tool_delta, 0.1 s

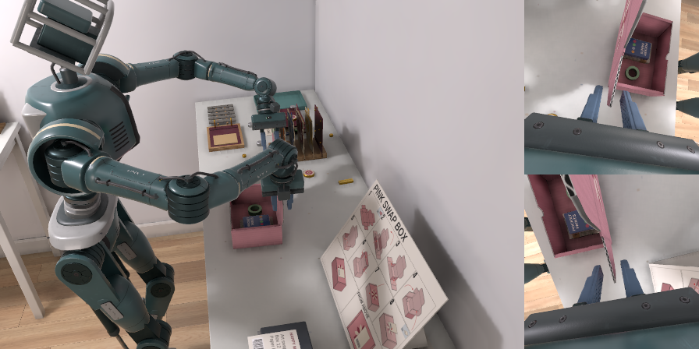R 9 848 1093, -2 97 25, 100 0 9, 30. L -17 852 1393, 5 84 -55, -100 0 -9, 30. Base. Camera 1027, -3 56 83, 100 6 0

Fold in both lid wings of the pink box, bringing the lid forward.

R500500500500500500500 L501500501500500500500 B500500500
